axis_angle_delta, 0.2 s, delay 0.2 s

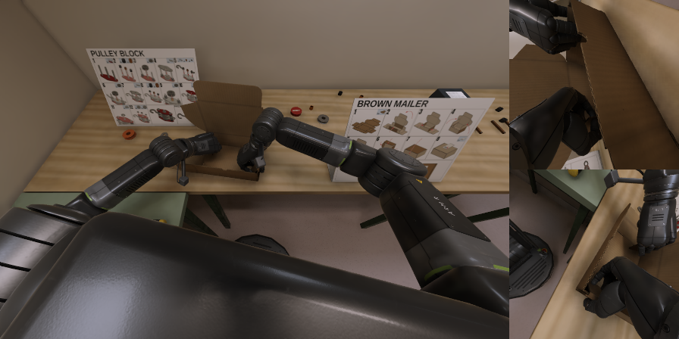R 364 89 48, 2 -34 -94, -9 94 -34, 18, tips 15 23 125, 15 67 125, 7 44 71, -10 41 63, -21 40 57. L 435 292 41, 61 30 -74, -42 91 1, 0, tips 18 -37 106, 19 -50 108, 6 -45 63, -10 -43 56, -21 -42 51. Base. Head 14 59. Camera 57 17 595, 49 12 -86, 24 -97 0

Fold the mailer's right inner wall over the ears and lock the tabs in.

right position: -0.2 -0.1 -0.1; rotation: -0.99 -0.12 0.00 10.0; gripper: 1.6; thumb: 0.1 0.2 0.0; index: 0.0 0.0 0.0; middle: -0.1 0.0 0.1; ring: 0.0 0.0 0.1; little: 0.0 -0.1 0.2
left position: 0.0 0.1 -0.6; rotation: 0.25 0.97 -0.05 0.3; thumb: 0.4 -2.4 -1.8; index: 0.5 2.1 -1.8; middle: 0.0 0.0 0.0; ring: 0.0 0.1 0.0; little: 0.0 0.1 0.0
head: 0.0 -0.1
